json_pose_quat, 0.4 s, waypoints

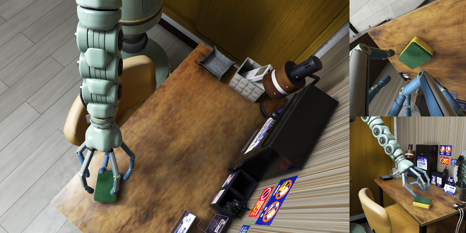R 447 -597 85, 36 -51 -78, 92 35 19, 97, tips 0 -58 191, -37 12 116, 34 47 191, -29 39 191, -46 -15 191. Camera 600 -598 862, -14 34 -93, 78 61 11
{"arm": {"position": [0.447, -0.597, 0.085], "rotation": [0.312, 0.561, 0.759, -0.103], "gripper": 0.097, "thumb": [0.000, -0.058, 0.191], "index": [-0.037, 0.012, 0.116], "middle": [0.034, 0.047, 0.191], "ring": [-0.029, 0.039, 0.191], "little": [-0.046, -0.015, 0.191]}}

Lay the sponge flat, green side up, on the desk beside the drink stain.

{"arm": {"position": [0.441, -0.593, 0.102], "rotation": [0.309, 0.563, 0.759, -0.104], "gripper": 0.098, "index": [-0.037, 0.012, 0.117], "middle": [0.034, 0.046, 0.191], "ring": [-0.029, 0.040, 0.191]}}
